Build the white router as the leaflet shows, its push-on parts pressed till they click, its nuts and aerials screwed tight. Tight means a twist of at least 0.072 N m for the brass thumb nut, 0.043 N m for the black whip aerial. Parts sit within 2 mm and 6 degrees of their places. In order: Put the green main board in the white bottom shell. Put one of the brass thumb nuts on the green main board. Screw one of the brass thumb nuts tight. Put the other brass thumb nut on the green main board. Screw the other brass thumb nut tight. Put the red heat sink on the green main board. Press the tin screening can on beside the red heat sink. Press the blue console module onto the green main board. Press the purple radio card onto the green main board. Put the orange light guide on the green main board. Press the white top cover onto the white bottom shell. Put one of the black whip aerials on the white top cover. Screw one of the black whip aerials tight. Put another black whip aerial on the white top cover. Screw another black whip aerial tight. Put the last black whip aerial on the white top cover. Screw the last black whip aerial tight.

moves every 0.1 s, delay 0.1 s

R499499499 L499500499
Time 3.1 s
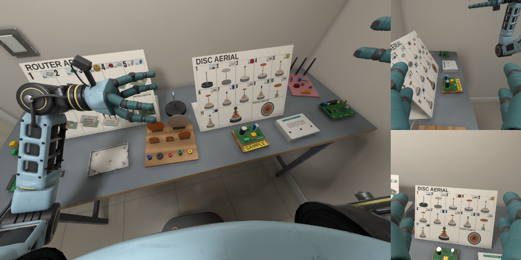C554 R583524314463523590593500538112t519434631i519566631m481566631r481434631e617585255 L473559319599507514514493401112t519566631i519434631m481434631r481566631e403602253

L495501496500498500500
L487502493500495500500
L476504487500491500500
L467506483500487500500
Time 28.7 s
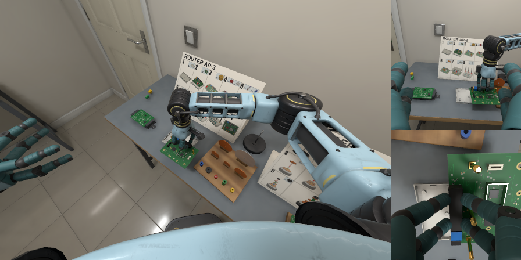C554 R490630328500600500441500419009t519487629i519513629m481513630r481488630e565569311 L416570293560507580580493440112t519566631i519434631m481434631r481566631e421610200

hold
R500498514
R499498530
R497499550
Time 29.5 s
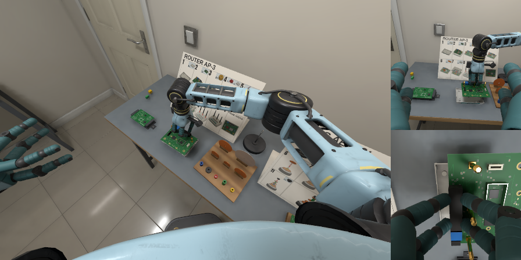C554 R489633346500600499441499419009t519487629i519513629m481513630r481488630e555569311 L416570293560507580580493440112t519566631i519434631m481434631r481566631e421610199

R501534509
R501524502
R501515500
R501509499
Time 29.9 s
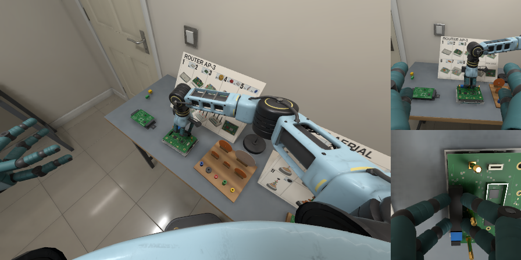C554 R488643350500600500441500419009t519487629i519513629m481513630r481488630e552572310 L416570293560507580580493440112t519566631i519434631m481434631r481566631e421610199

R501507499
R501506499
R501505499
R501505499
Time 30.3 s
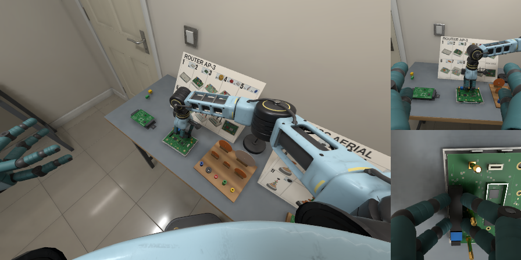C554 R488645350500600500441500419009t519487629i519513629m481513630r481488630e552573310 L416570293560507580580493440112t519566631i519434631m481434631r481566631e421610199

R501504499
R501503499
hold
hold
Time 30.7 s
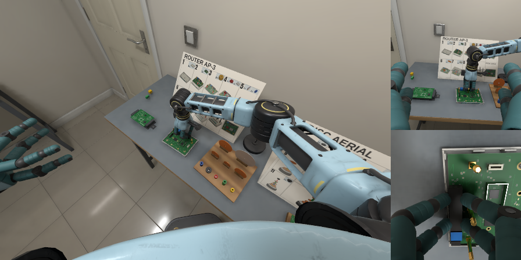C554 R488647350500600500441500419009t519487629i519512629m481513630r481488630e551574310 L416570293560507580580493440112t519566631i519434631m481434631r481566631e421610200

Rt500516493i500472484m500470482r500529483
Rt500506498i500490496m500489496r500511496
Rt500499500i500501500m500501500r500499500
Rt500497500i500503500m500503500r500497500
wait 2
R501498499
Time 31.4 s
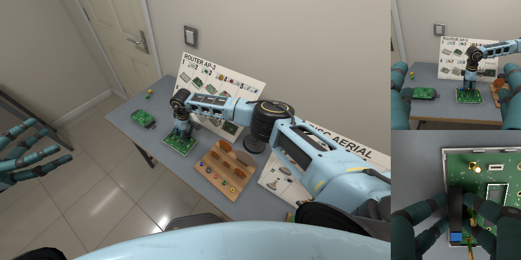C554 R488647350500600500441500419016t519484630i519516629m481516630r481484630e551574310 L416570293560507580580493440112t519566631i519434631m481434631r481566631e421610200

R501487499
R502473498
R504456490502497502500
R507443481504495503500m500501500r500499500
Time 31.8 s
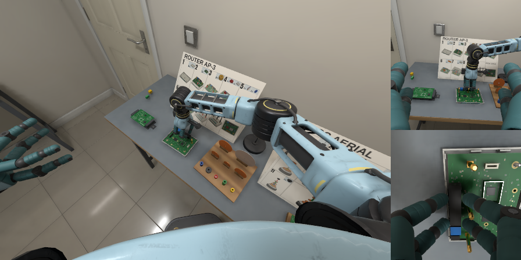C554 R489641349500600501442500419016t519484630i519516629m481516630r481484630e554571311 L416570293560507580580493440112t519566631i519434631m481434631r481566631e421610199

R510438466507491506500t500499501i500502501m500502501r500498501
R514438454509488507500t500498501
R517442443511486509500t500498501i500503501m500502501r500498501
R518445438512485509500i500502501
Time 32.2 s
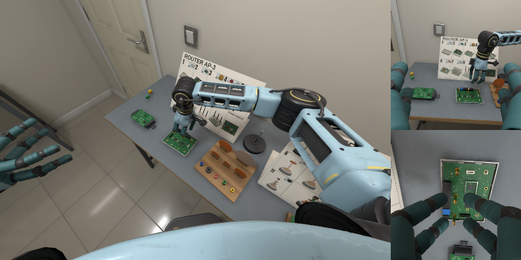C554 R491622338492599510451505413019t519482630i519517630m481518631r481482631e570565312 L416570293560507580580493440112t519566631i519434631m481434631r481566631e421610200

R518449436512486509500
R518452438511486508500r500499500
R516458444509489506500m500501500
R514464452507491504500
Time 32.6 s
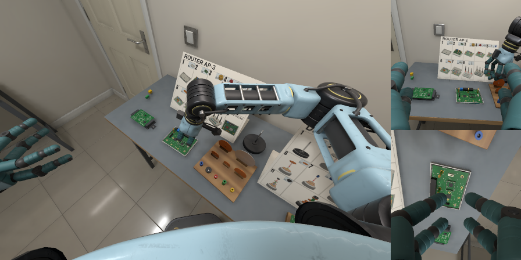C554 R496607320481596521463513408021t519482631i519519631m481518631r481482631e583560309 L416570293560507580580493440112t519566631i519434631m481434631r481566631e421610200

R511473463505494502500
R508480473503496501500
R505488484
hold
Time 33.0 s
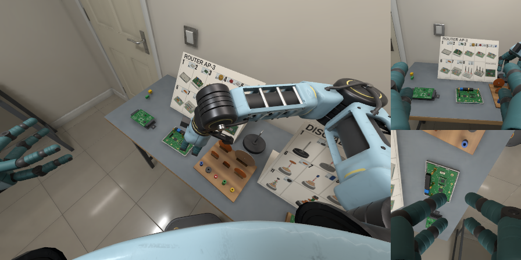C554 R498599310477594525467517407021t519482631i519519631m481519631r481481631e586557308 L416570294560507580580493440112t519566631i519434631m481434631r481566631e421610200

R502498496500499500500
R501499498
hold
hold
hold
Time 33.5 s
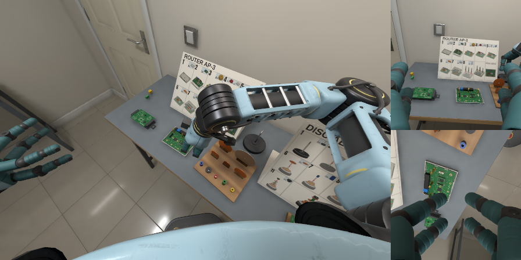C554 R499599310477594525468517407021t519482631i519519631m481519631r481481631e586557308 L416570294560507580580493440112t519566631i519434631m481434631r481566631e421610200

hold
B500499494
B500496484
B500493472
B499490461
B499487451
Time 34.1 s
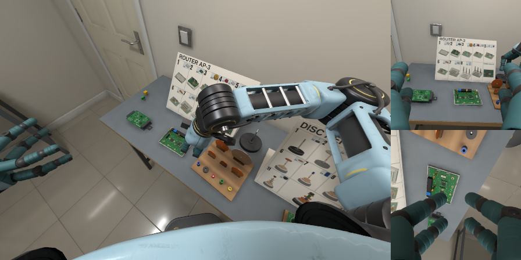C554 R499599310477594525468517407021t519482631i519519631m481519631r481481631e589557307 L416570294560507580580493440112t519566631i519434631m481434631r481566631e422610201

B499485441
B498483433
B498482427
B498481422
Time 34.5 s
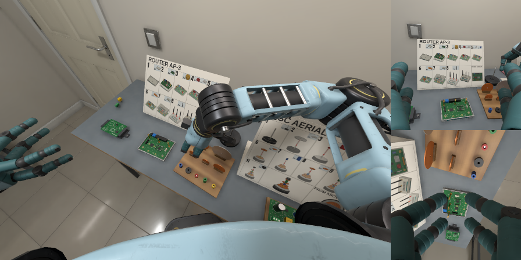C554 R499599309477594525468517407021t519482631i519519631m481519631r481481631e590557306 L416570293560507580580493440112t519566631i519434631m481434631r481566631e422610202

B498480419
B497479418
B498479419
B498480421
